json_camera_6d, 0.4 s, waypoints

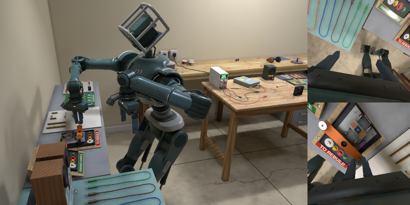R -421 107 1375, 0 91 42, -96 -11 24, 19. L -107 94 1057, 0 91 42, -49 -36 79, 110. Base. Camera 755, 0 -91 -41
{"right": {"position": [-0.421, 0.107, 1.375], "rotation": [-0.270, 0.401, -0.876, -0.963, -0.114, 0.244], "gripper": 0.019}, "left": {"position": [-0.107, 0.094, 1.057], "rotation": [-0.870, 0.205, -0.448, -0.493, -0.363, 0.791], "gripper": 0.110}, "base": [0.000, 0.000, 0.000]}

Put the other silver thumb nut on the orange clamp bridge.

{"right": {"position": [-0.421, 0.115, 1.378], "rotation": [-0.270, 0.401, -0.876, -0.963, -0.114, 0.244], "gripper": 0.014}, "left": {"position": [-0.107, 0.094, 1.057], "rotation": [-0.870, 0.205, -0.448, -0.493, -0.363, 0.791], "gripper": 0.110}, "base": [0.000, 0.000, 0.000]}
